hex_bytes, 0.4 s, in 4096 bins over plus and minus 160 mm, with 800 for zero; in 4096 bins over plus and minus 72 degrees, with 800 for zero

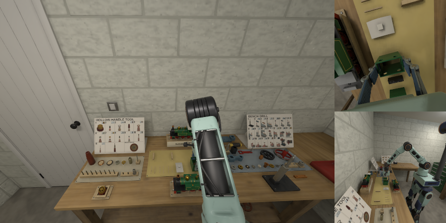R 201 713 532, 1 100 1, -7 -1 100, 71. Base. Camera 761, 0 48 88, 100 0 0

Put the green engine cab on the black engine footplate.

7ED62545580D7FF80F911800800800
